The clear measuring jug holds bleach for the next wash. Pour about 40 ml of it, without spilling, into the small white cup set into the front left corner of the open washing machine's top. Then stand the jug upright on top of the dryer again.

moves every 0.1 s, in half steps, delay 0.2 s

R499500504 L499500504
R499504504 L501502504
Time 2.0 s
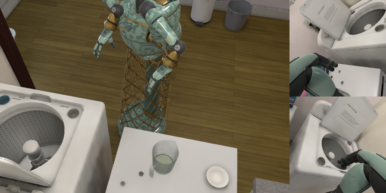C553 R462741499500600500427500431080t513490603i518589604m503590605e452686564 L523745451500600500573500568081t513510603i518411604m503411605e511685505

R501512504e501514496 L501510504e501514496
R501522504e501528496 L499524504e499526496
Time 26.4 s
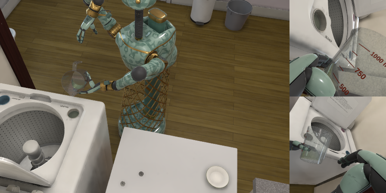C553 R436752536500600500427500431080t513490603i518589604m503590605e434737596 L424793494418460541556434549081t512521598i517407601m503408604e504754476

hold
L507494495498498500500
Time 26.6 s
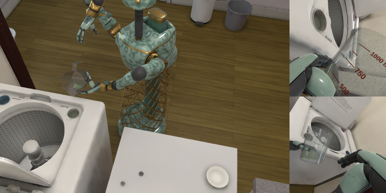C553 R436752536500600500427500431080t513490603i518589604m503590605e434737596 L424793494418460541556434549081t512521598i517407601m503408604e504754476

L512488490496496499500
L518482484492494500500
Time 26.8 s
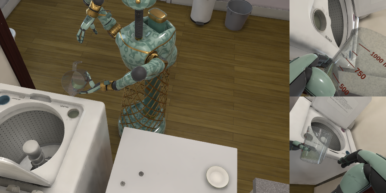C553 R436752536500600500427500431080t513490603i518589604m503590605e434737596 L425793494417461541556434550081t512521598i517407601m503408604e504754476

L524478477490490500500
L530474466486488499500t499488504i499517504
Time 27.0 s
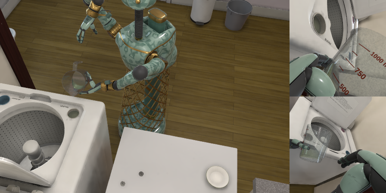C553 R436752536500600500427500431080t513490603i518589604m503590605e434737596 L426791492416462540555435553081t512521598i517407601m503408604e506752476

L537472455482486500500
L546472443477482501500e540474505
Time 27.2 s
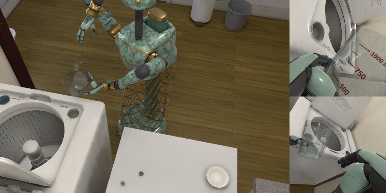C553 R436752536500600500427500431080t513490603i518589604m503590605e434737596 L429788488414465538552438559081t512521598i517407601m503408604e510749477

L551474436473478500500
L554480432472476498500
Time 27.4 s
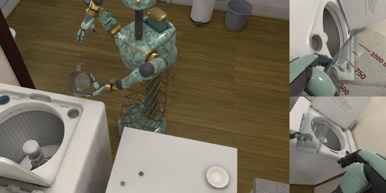C553 R436752536500600500427500431080t513490603i518589604m503590605e434736596 L434786482412468535548443567081t512521598i517407601m503408604e515746477

L555488430472476498500
L557494431472476496500
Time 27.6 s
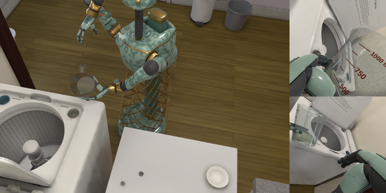C553 R436752535500600500427500431080t513490603i518589604m503590605e434736596 L439784474409472530541451577081t512521598i517407601m503408604e521743477

L560498432472476496500
L562502434473476494500e525498499
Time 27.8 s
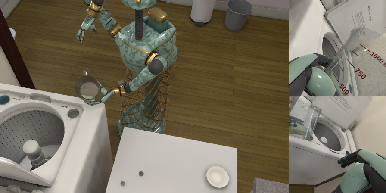C553 R436752535500600500427500431080t513490603i518589604m503590605e434736596 L445783465406476525533459585081t512521598i517407601m503408604e525743477

L563508436475474492500e518500502
L567510437476472490500e517504498
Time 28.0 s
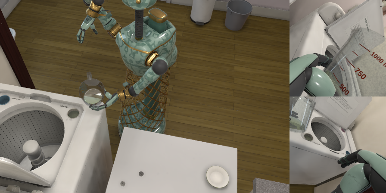C553 R436752535500600500427500431080t513490603i518589604m503590605e434736596 L452784457404480519524468591081t512521598i517407601m503408604e529742477

L571512438476472490500e517504496
L575512439478472489500
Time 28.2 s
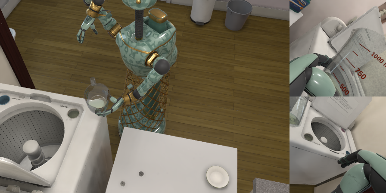C553 R436752535500600500427500431080t513490603i518589604m503590605e434737596 L459785450402485510514476596081t512521598i517407601m503408604e531742477

L577514439480472489500
L581514440482470490500
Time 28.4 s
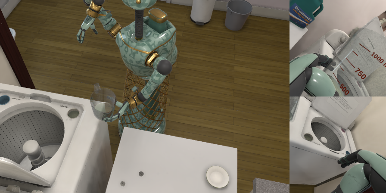C553 R436752535500600500427500431080t513490603i518589604m503590605e434737596 L467787442401490501503484599081t512521598i517407601m503408604e534743477

L583514441486468491500
L583514443488468491500
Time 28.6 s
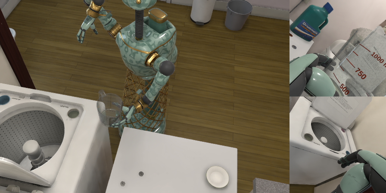C553 R437752535500600500427500431080t513490603i518589604m503590605e434737596 L476789435401493491492491599081t512521598i517407601m503408604e537744476

L584514445490470492500
L586516445494470492500e510514490
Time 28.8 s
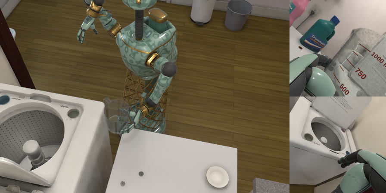C553 R437752535500600500427500431080t513490603i518589604m503590605e434737596 L485790428402496480480496598081t512521598i517407601m503408604e539745475

L586516447495470495500e509518488
L586516447497470497500
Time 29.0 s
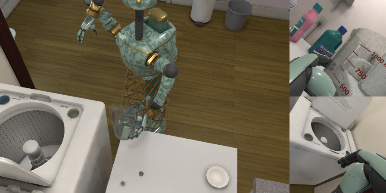C553 R437752535500600500427500431080t513490603i518589604m503590605e434737596 L495792421405498469469499595081t512521598i517407601m503408604e541747474

L585518449498468500500
L585522449500468500500
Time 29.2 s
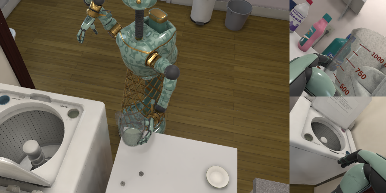C553 R436752535500600500427500431080t513490603i518589604m503590605e434737596 L504794414409498459459501591081t512521598i517407601m503408604e543749473

L585524451500468500500
L584528453500466500500
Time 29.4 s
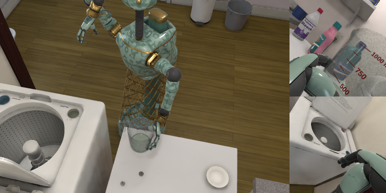C553 R437752535500600500427500431080t513490603i518589604m503590605e434737596 L513797408414498449449501586081t512521598i517407601m503408604e545752472

L581532457500464500500
L567534466500466500500
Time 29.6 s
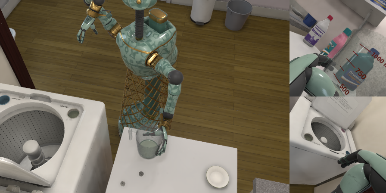C553 R437752535500600500427500431080t513490603i518589604m503590605e433737596 L523800402421498438438500579081t512521598i517407601m503408604e547756470

L552534477500470500500
L534532485500474498500
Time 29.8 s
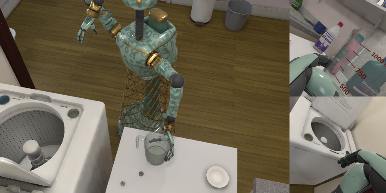C553 R437752535500600500427500431080t513490603i518589604m503590605e433737596 L531805397430498429429500570081t512521598i517407601m503408604e549760469

L520530492502480498500
L508526500502486498500
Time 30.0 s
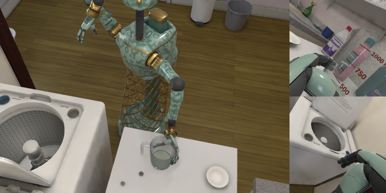C553 R437752535500600500427500431080t513490603i518589604m503590605e433737596 L535809395437499422422501563081t512521598i517407601m503408604e550764467

L503520503502488498500
L501516504502492498500
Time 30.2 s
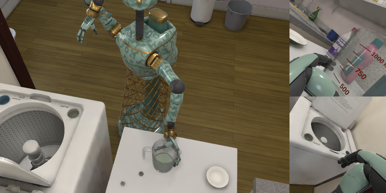C553 R436752535500600500427500431080t513490603i518589604m503590605e433737596 L536812394442500419419500558081t512521598i517407601m503408604e550767466

L499514504502494498500
L499510504502496500500
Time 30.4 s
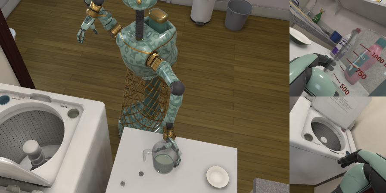C553 R436752535500600500427500431080t513490603i518589604m503590605e433737596 L537814394445501417417500555081t512521598i517407601m503408604e549768466

L499506506500498500500
L499502506500498500500
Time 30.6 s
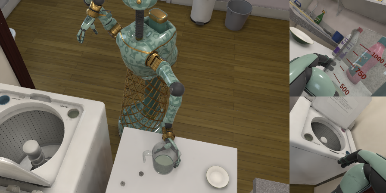C553 R436752535500600500427500431080t513490603i518589604m503590605e433737596 L537816394446502416416500554081t513521598i517407601m503409604e549769466

hold
L500500502
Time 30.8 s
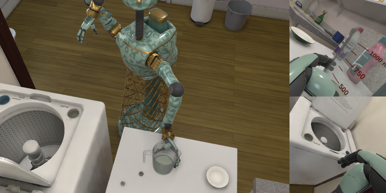C553 R436752535500600500427500431080t513490603i518589604m503590605e433737596 L536816394447502415415500553081t513521598i517407601m503409604e549770465

hold
Lt502490504i499513503m500511501
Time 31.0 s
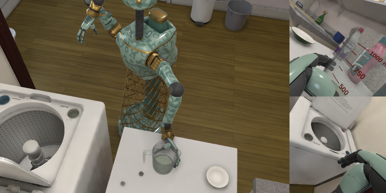C553 R436752535500600500427500431080t513490603i518589604m503590605e433737596 L536816394447502415415500553081t513521598i517407601m503409604e549770465

Lt498497502i500504502m500504501
Lt499501500i500499500m500499500
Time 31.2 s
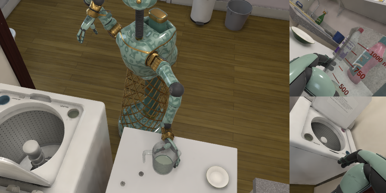C553 R436752535500600500427500431080t513490603i518589604m503590605e434737596 L536816394447502415415500553081t514521598i517407601m503409604e549770465

Lt500502499i500498499m500498499
Lt504503498i499498498m500497498
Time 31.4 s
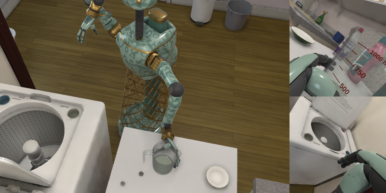C553 R436752535500600500427500431080t513490603i518589604m503590605e433737596 L536816394447502415415500553081t513522598i518405600m503407604e549770465

Lt504504497i499497497m500497497
Lt499508492i499488491m500486489
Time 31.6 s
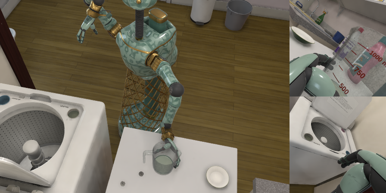C553 R436752535500600500427500431080t513490603i518589604m503590605e434737596 L536816394447502415415500553081t514524597i518403599m503405603e549770465

Lt497508489i500487490m500484487
Lt497506489i500490493m500487490
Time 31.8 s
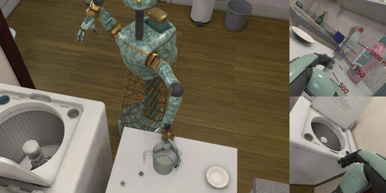C553 R437752535500600500427500431080t513490603i518589604m503590605e434737596 L536816394447502415415500553081t516528594i517400596m503402600e549770465

Lt498502495
Lt499500500i500499500m500499499
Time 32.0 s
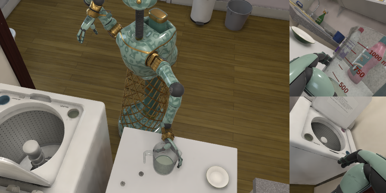C553 R437752535500600500427500431080t513490603i518589604m503590605e433737596 L536816394447502415415500553081t513531588i517391590m503391591e549770465

hold
hold
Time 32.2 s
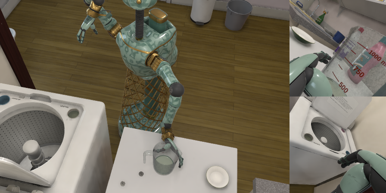C553 R437752535500600500427500431080t513490603i518589604m503590605e433737596 L536816394447502415415500553081t512531588i517390589m503389590e549770465

L503498507t501500500
L507498514
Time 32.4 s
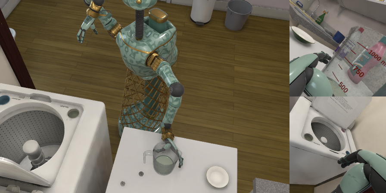C553 R436752535500600500427500431080t513490603i518589604m503590605e433737596 L536816394447502415415500553081t512531588i517390590m503389590e549770465

L513496523
L517494533
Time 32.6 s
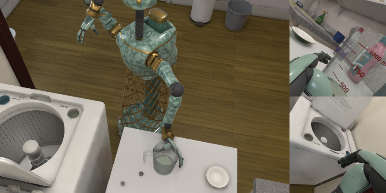C553 R436752535500600500427500431080t513490603i518589604m503590605e433737596 L537816395447502415415500553081t513531588i517390590m503389590e550770466

L523488542
L528484549
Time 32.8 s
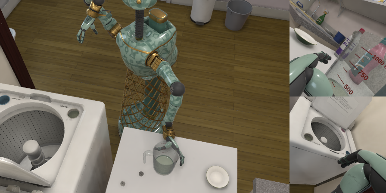C553 R437752535500600500427500431080t513490603i518589604m503590605e433737596 L539816399447502415415500553081t513531588i517390590m503389590e551768466

L528476549
L526468547
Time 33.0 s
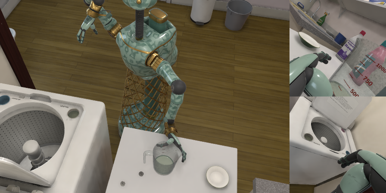C553 R437752535500600500427500431080t513490603i518589604m503590605e433737596 L542814404447502415415500553081t513531588i517390590m503389590e551765467

L520468537
L515472526
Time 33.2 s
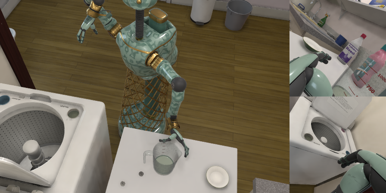C553 R437752535500600500427500431080t513490603i518589604m503590605e433737596 L545811409447502415415500553081t513531588i517390590m503389590e550761469

L509478516
L504486509
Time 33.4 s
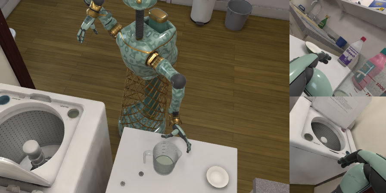C553 R436752535500600500427500431080t513490603i518589604m503590605e433737596 L547808411447502415415500553081t513531588i517390590m503389590e550757470

hold
L501498504
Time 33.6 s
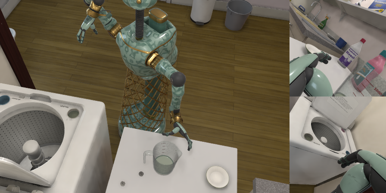C553 R436752535500600500427500431080t513490603i518589604m503590605e433737596 L548806412447502415415500553081t513531588i517390590m503389590e549756471

hold
L500498502
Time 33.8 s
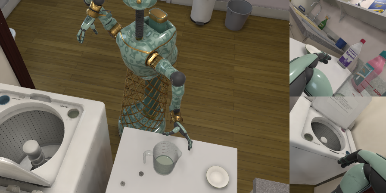C553 R436752535500600500427500431080t513490603i518589604m503590605e433737596 L548806412447502415415500553081t513531588i517390590m503389590e549756471

L500498502
hold
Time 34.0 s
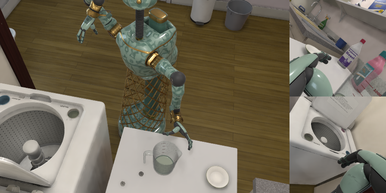C553 R437752535500600500427500431080t513490603i518589604m503590605e433737596 L548806412447502415415500553081t513531588i517390590m503389590e549756471

hold
hold
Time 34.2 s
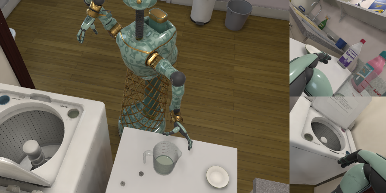C553 R436752535500600500427500431080t513490603i518589604m503590605e433737596 L548806412447502415415500553081t513531588i517390590m503389590e549756471

hold
hold
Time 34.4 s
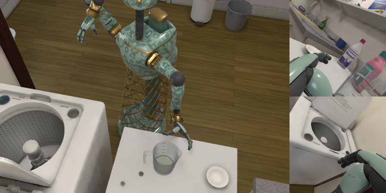C553 R436752535500600500427500431080t513490603i518589604m503590605e433737596 L548806412447502415415500553081t513531588i517390590m503389590e549756471

hold
hold
